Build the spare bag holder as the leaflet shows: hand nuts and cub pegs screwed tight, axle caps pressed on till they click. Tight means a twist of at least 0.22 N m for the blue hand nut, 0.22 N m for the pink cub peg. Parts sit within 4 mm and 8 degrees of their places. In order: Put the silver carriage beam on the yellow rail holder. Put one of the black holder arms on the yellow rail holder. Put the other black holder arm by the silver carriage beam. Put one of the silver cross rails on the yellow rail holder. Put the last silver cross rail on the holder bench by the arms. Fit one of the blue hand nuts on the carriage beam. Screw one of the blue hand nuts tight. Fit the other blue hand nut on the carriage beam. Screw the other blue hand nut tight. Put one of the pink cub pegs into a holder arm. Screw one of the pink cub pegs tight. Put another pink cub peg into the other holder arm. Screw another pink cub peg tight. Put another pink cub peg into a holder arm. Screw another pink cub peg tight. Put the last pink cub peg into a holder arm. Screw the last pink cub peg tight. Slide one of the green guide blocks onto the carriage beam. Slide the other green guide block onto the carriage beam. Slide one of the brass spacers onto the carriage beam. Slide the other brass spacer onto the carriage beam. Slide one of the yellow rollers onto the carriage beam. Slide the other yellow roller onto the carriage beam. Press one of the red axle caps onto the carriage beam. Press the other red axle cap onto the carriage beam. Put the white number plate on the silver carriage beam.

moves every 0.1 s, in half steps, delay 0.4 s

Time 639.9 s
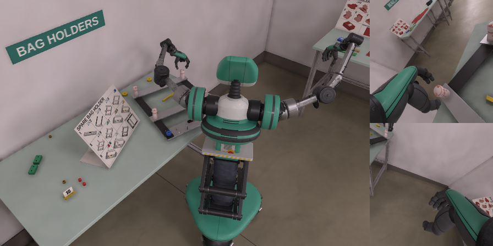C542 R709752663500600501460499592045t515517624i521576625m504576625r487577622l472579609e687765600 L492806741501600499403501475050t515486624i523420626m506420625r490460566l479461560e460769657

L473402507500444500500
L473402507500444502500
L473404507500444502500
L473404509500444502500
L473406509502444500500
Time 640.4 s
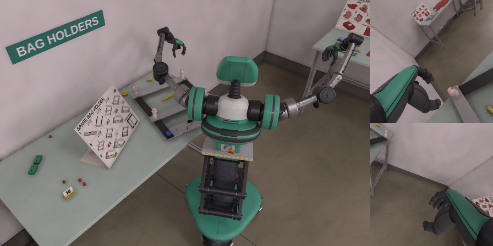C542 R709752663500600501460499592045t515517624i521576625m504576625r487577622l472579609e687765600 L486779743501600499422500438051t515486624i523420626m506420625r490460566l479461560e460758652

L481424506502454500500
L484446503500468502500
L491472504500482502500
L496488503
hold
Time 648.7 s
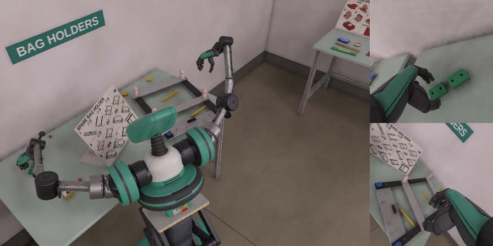C542 R526752644499600500407499537045t515517624i521576625m504576625r487577622l472579609e553765583 L288833532501600501600499498051t515486624i523420626m506420625r490460566l479461560e352773454

hold
hold
hold
Lt500494500i500506500m500506500
Lt500489500i500511500m500511500
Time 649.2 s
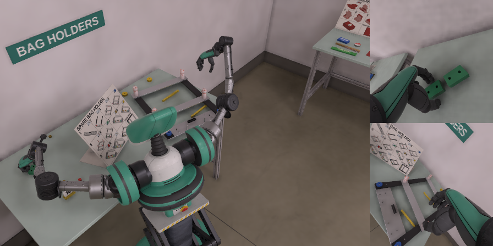C542 R526752644499600500407499537045t515517624i521576625m504576625r487577622l472579609e553765584 L288838532501600501600499498051t515486624i523420626m506420625r490460566l479461560e352774455

Lt500488500i500513500m500512500
Lt500490500i500506500m500507500
Lt500497500i500506500m500505500
Lt500497499i500504499m500503499
Lt501489497i499508498m500506497r500500497l500499498
Lt502479494i499510497m500509496l501500497
Lt502478494r500500497l501499497
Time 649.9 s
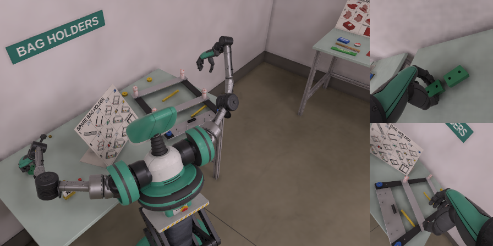C542 R526752644499600500407499537045t515517624i521576625m504576625r487577622l472579609e553765584 L288838532501600501600499498029t515476625i523432626m506431626r490460566l479461560e352774455

Lt502477494i499512497m499510497r500500497l501499497
Lr500500497
Lr500500497l500500498
Lr500500497l500500498
L500496500
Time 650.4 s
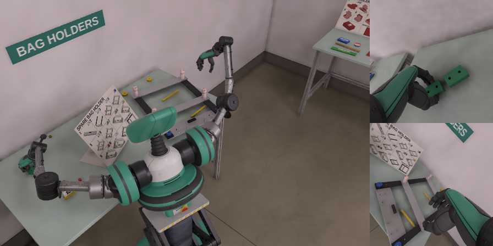C542 R526752644499600500407499537045t515517624i521576625m504576625r487577622l472579609e553765584 L288838532501600501600499498027t516475624i524434626m507433625r490460563l479461557e352774455

L500490500t502478493r500499497l500499498
L500480500
L500470500
L502458501i498512496r499499499l500499499
L501442498
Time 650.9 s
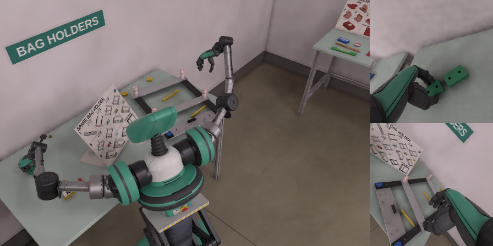C542 R526752644499600500407499537045t515517624i521576625m504576625r487577622l472579609e553765584 L288838532501600501600499498027t515475624i524434626m506433625r490460559l479460553e352774455

L501420498
L500398500t502479494r500498499
L500386500
L500384500
L502384501e507460519
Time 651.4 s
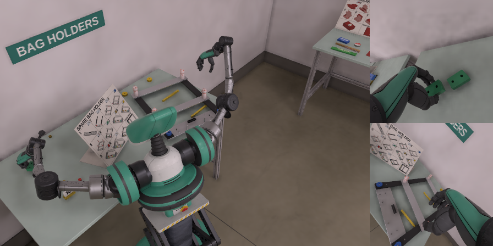C542 R526752644499600500407499537045t515517624i521576625m504576625r487577622l472579609e553765584 L288827532501600501600499497027t516475624i523433626m506433625r490459557l478458551e352772453

L503382502
L512382503500504500500
L523386508500508500500
L539394514500514500500
L558404521500520500500e513464506
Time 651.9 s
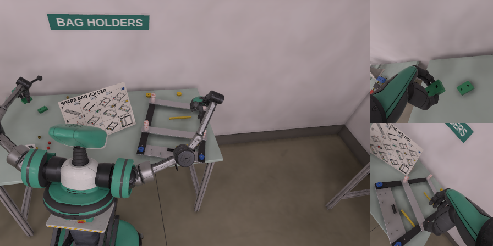C546 R549765522500600501449499586045t515517624i521576625m504576625r487577622l472579609e534779457 L292815578501600500577499437027t516475624i523434626m506433625r490457556l478458551e297779478

L576422476498528502500e507472487
L592440471498534502500e503478490
L602462468500538500500e495492486
L608478466500538498500e493496486
L610492464500540498500e493498488
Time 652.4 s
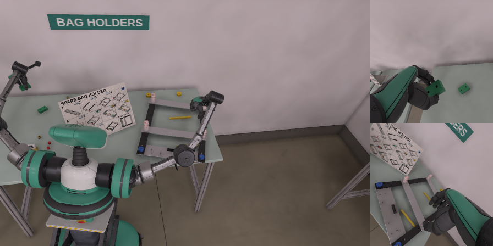C546 R549765522500600501449499586045t515517624i521576625m504576625r487577622l472579609e534779457 L301785575500600501569500428027t516475624i523434626m506433625r490457556l478458551e302768478

L610498464498540498500e495500492
L612498465498540498500e500498498
L612500465500540498500e502496500
L614502465500542500500e506494506
L612502465500542500500e511492509
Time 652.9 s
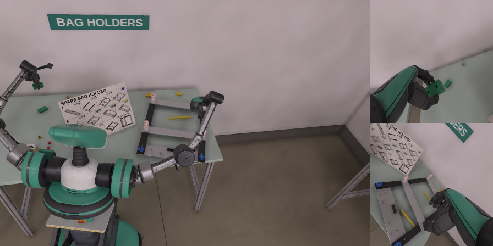C546 R549765522499600501449499586045t515517624i521576625m504576625r487577622l472579609e534779457 L325778567499600500545500411027t516475624i523434626m506433625r490457556l478458551e301767476

L612500465498540498500e515488513
L612500465498540498500e517488515
L612500465500540498500e521486518
L612502465500540498500e526486522
L612500465500540498500e530486524
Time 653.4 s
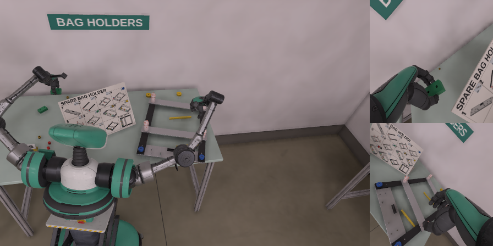C546 R549765522499600501449499586045t515517624i521576625m504576625r487577622l472579609e534779457 L353778557499600500511500401027t516475624i523434626m506433625r490457556l478458551e302766476

L612500465498542498500e534486527
L612500465498542498500e538486529
L612498465500540498500e542484529
L612500463500540498500e546486531
L612500465500540498500e553486532
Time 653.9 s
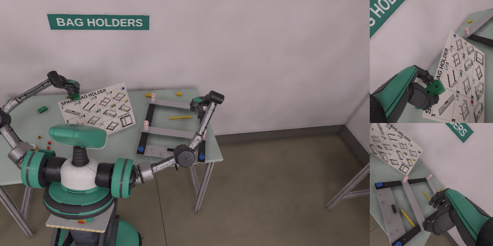C546 R549765522500600501449499586045t515517624i521576625m504576625r487577622l472579609e534779457 L381778548499600500476499403027t516475624i523434626m506433625r490457556l478458551e308762481

L612500465500540498500e557488534
L610500466500540498500e563490533
L610500466500540498500e567494533
L610500466500540498500e575496532
L612500465500540498500e579498530
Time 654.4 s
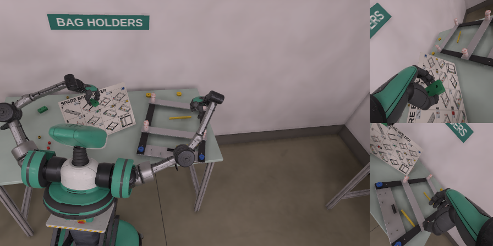C546 R549765522500600501449499586045t515517624i521576625m504576625r487577622l472579609e534779457 L409778538499600499443499418027t516475624i523434626m506433625r490457556l478458551e320758489

L612500465500540498500e586500528
L612500465500540498500e590504523
L610500466500540498500t501478494m500510496e594508519
L610502466500540500500e599510513
L610506464500540500500e603514506
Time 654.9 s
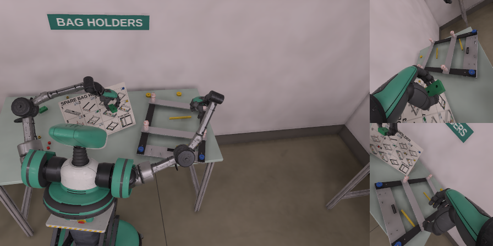C546 R549765522500600501449499586045t515517624i521576625m504576625r487577622l472579609e534779457 L440779528500600498416499446027t516475624i523434626m506433625r490457556l478458551e342756499

L608516464500540498500e602518500
L604530466500538498500e595514489
L596548471502534498500e583510482
L584566476502530498500e573520486
L565586479502524498500e552538502
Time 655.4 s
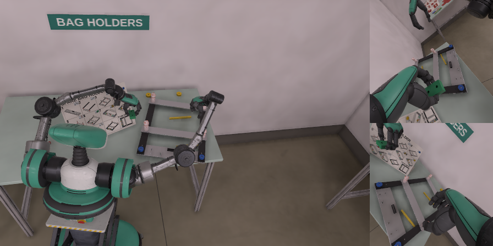C546 R549765522500600501449499586045t515517624i521576625m504576625r487577622l472579609e534779457 L466779520499600498403499476027t515475624i523434625m506433625r490457556l478458551e363757501

L545600487500516498500e529550514
L527610492500510498500e509548519
L514614497e498550524
L504614498
L500616500
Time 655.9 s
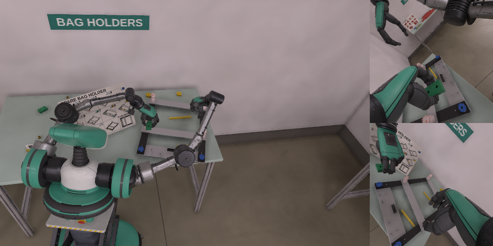C546 R549765522499600501449499586045t515517624i521576625m504576625r487577622l472579609e534779457 L489793512500600497400500505027t515475624i523434625m506433625r490457556l478458551e384763499

L498608500
L498596498e495556516
L500576498e497554512
L500556500e499542508
L500536500e500526504
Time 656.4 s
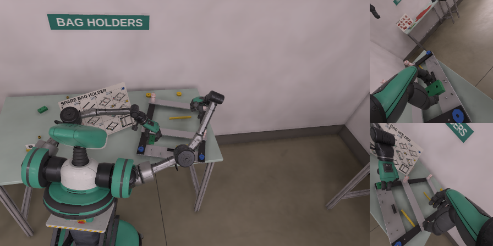C546 R549765522499600501449499586045t515517624i521576625m504576625r487577622l472579609e534779457 L493821511501600497400501509027t515475624i523434625m506433625r490457556l478458551e385776504

L498522498e500520504
L500510498e500516502
L500506498e500516502
L500502500e502512502
hold
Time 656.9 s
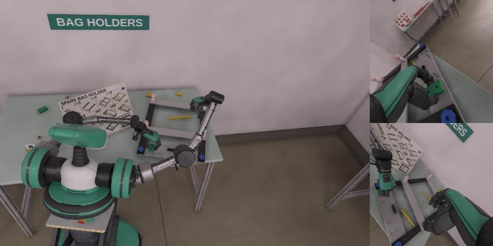C546 R549765522499600501449499586045t515517624i521576625m504576625r487577622l472579609e534779457 L493839510501600497400501509027t515475624i523434625m506433625r490457556l478458551e384788507

hold
hold
hold
L500502500502502500500t503478493
L500506502504502502500
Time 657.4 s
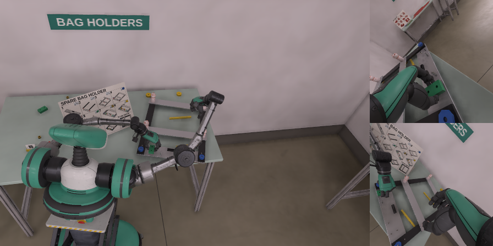C546 R549765522499600501449499586045t515517624i521576625m504576625r487577622l472579609e534779457 L493841510501600497400502509027t515475624i523434625m506433625r490457556l478458551e384791508

L500508500
L500506500
L498506498
L498506500
L500506500
L500506500
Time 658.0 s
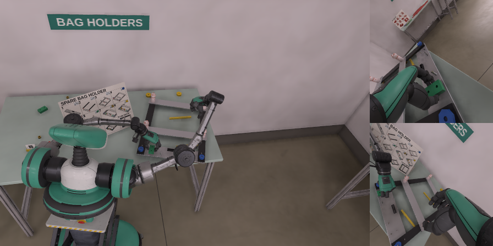C546 R549765522499600501449499586045t515517624i521576625m504576625r487577622l472579609e534779457 L493842511501600499400501510027t516475624i523434625m506434625r490457556l478458551e384791507

hold
L500502500
hold
hold
hold
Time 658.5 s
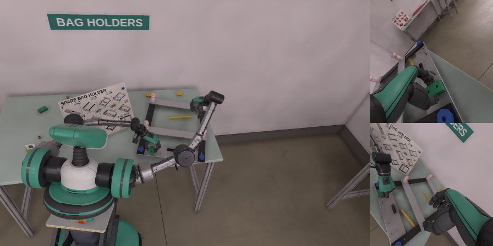C546 R549765522499600501449499586045t515517624i521576625m504576625r487577622l472579609e534779457 L493844511501600499400501510027t516475624i523434625m506434625r490457556l478458551e384792508

L500508498
L500516498
L500514498
L500506500
L500502500
hold
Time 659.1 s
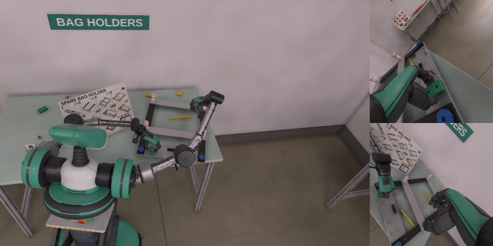C546 R549765522499600501449499586045t515517624i521576625m504576625r487577622l472579609e534779457 L493845511501600499400501510027t516475624i523434625m506434625r490457556l478458551e384792508

hold
Lt501489498i499506499m500505499
L500502500498500500500t500499500i500500501m500500501
Lt500501500i500499500m500499500
L500500500t500501500i500498500m500498500
L500488500t500501499i500498499m500498499
L500470500t500502500i500497500m500497500
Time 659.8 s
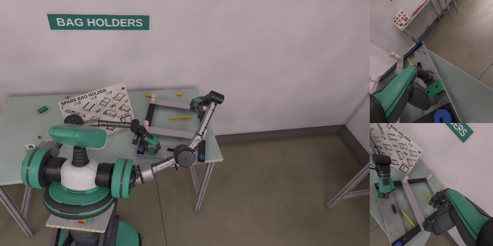C546 R549765522500600501449499586045t515517624i521576625m504576625r487577622l472579609e534779457 L493846511501600499400501510028t516476624i523434626m506433625r490457556l478458551e384793508

L500444498t500508500i500491500m500491500r500502504l500502502
L500424498t500509500i500490500m500490500r500501503l500501503
L500404500t500506500r500502507l501502505
L500390500t500502500l500501503e507446489
L500382500r500500504l500500503e509434483
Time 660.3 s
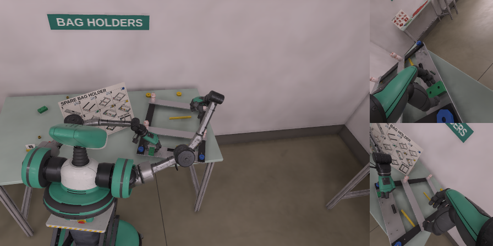C546 R549765522499600501449499586045t515517624i521576625m504576625r487577622l472579609e534779457 L493841511501600498400501510037t515481624i523428626m506428625r490458557l478458552e384792508

L500380498r500500502l500500502
L496382500r500500502
L488386505500496500500l501500501
L473390512500490500500r500500501l501500501
L457396517500484500500e475446490
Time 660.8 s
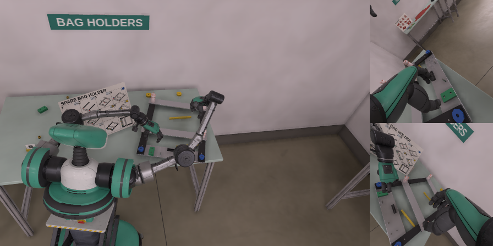C546 R549765522500600501449499586045t515517624i521576625m504576625r487577622l472579609e534779457 L493814511501600498401501510051t515486624i523421625m506421625r490459564l478460557e386778504

L438408525500476500500l500501501
L422422530500470500500
L407446537500466500500
L399464542500462500500e404472507
L393482542498460502500e402478503
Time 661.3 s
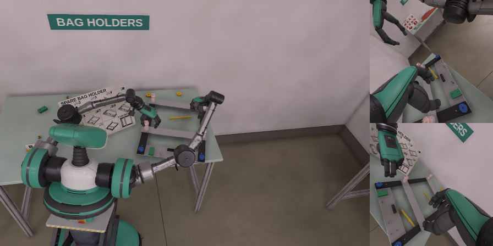C546 R549765522499600501449499586045t515517624i521576625m504576625r487577622l472579609e534779457 L484787515501600499400500500051t515486624i523421625m506421625r490459566l479461559e382766502

L393490542498458502500e402484497
L393496542500458500500e405490495
L391498544500458500500e409492489
L391498544500460502500e414494482
L391498544500460502500
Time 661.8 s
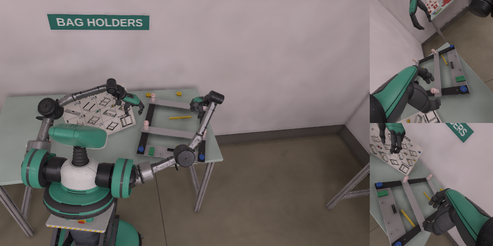C546 R549765522499600501449499586045t515517624i521576625m504576625r487577622l472579609e534779457 L462779524500600499405500470051t515486624i523421625m506421625r490459566l478461559e363760503

L393498542500458502500
L393500542500458502500
L393498542500458500500e438502475
L391498544500460500500e440504472
L391498544500460502500e446504472
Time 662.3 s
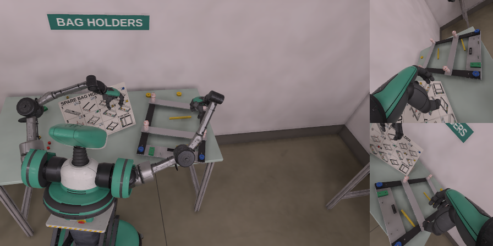C546 R549765522499600501449499586045t515517624i521576625m504576625r487577622l472579609e534779457 L435779536500600499422500438051t515486624i523421625m506421625r490459566l478461559e339759500

L391500544500458502500e454504473
L393500542500458500500
L393500542500458500500
L393498544500458502500
L391498544500458502500e472506480
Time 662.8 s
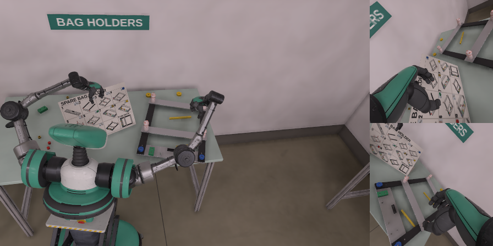C546 R549765522499600501449499586045t515517624i521576625m504576625r487577622l472579609e534779457 L407779547500600499450499414051t515486624i523421625m506421625r490459566l478461559e323760494

L391498544500458502500e476502480
L393498542500458502500
L393498542500458500500
L391500544500460500500
L391502544500460502500e494502494
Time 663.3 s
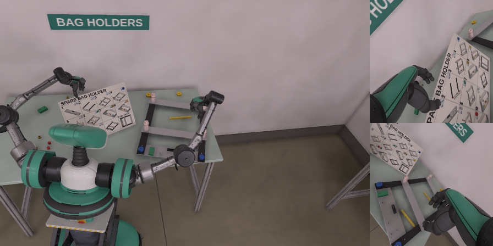C546 R549765522499600501449499586045t515517624i521576625m504576625r487577622l472579609e534779457 L380779559500600499485499401051t515486624i523421625m506421625r490459566l478461559e313763488

L391500544500458502500e498498496
L393496542502458502500e502498502
L393498542502458502500e509496509
L393504544500458502500
L393506544500458500500
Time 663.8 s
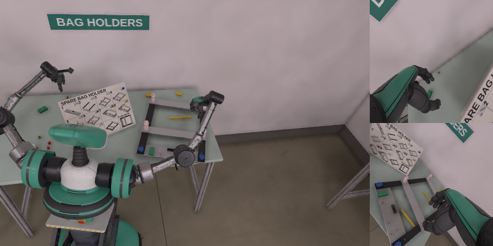C546 R549765522499600501449499586045t515517624i521576625m504576625r487577622l472579609e534779457 L353779571500600499521499402051t515486624i523421625m506421625r490459566l478461559e309765485

L397518544500460500500
L401532542502462502500
L411556539502466502500
L422574532502470502500e503524516
L442592526500476502500e497530508
